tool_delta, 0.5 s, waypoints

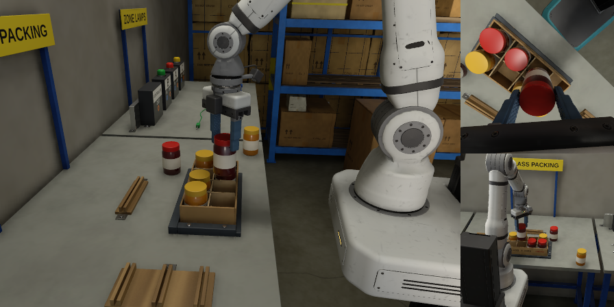R -5 295 731, 0 100 1, 68 1 -73, 53. Base. Camera 479, 1 41 91, 100 -2 0

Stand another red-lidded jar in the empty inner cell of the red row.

R500500548499499500489 B501500500
